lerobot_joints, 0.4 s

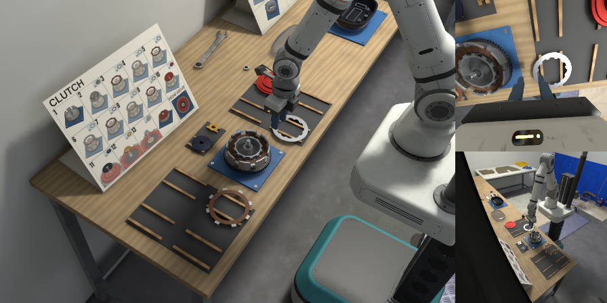R joints -18 26 132 -1 21 23, 444 120 84, 1 0 -100, -7 -100 0, 30. Torso joints 591. Base. Camera 42 1013 1118, 34 -53 -77, -83 -56 2
{"j1.pos": -18.1, "j2.pos": 25.9, "j3.pos": 132.1, "j4.pos": -0.8, "j5.pos": 20.6, "j6.pos": 22.8, "grip.pos": 27, "t1.pos": 591.3, "forward.pos": 0.0, "left.pos": 0.0, "turn_left.pos": 0.0}

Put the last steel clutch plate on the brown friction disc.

{"j1.pos": -16.4, "j2.pos": 31.4, "j3.pos": 134.2, "j4.pos": -0.8, "j5.pos": 13.1, "j6.pos": 23.6, "grip.pos": 27, "t1.pos": 591.3, "forward.pos": -0.2, "left.pos": 0.0, "turn_left.pos": 0.0}
